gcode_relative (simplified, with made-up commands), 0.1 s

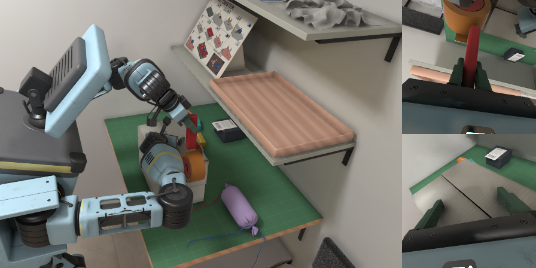R 517 154 1054, 53 72 -45, 81 -58 2, 110. L 529 -49 1235, 61 -4 -79, -1 100 -5, 22. Base. Camera 149 -892 1861, 36 73 -58, 92 -39 7

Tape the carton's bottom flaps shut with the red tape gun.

T2 G91 G1 X0.0 Y-0.1 Z5.0 A0.0 B0.0 C0.0 S0.0
